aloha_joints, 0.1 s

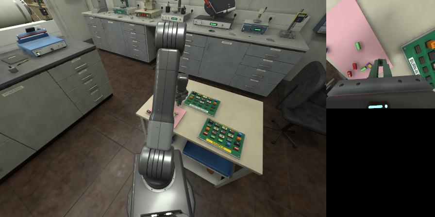R joints 15 50 87 1 43 -42, 535 -190 72, 0 1 -100, 45 -89 -1, 12. Torso joints 408. Base. Camera -90 -8 737, 66 -6 -75, -9 -100 0
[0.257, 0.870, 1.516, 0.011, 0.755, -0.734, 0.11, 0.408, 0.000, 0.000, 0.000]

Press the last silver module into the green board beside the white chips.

[0.366, 0.912, 1.418, -0.001, 0.811, -0.948, 0.00, 0.408, 0.000, 0.000, 0.000]
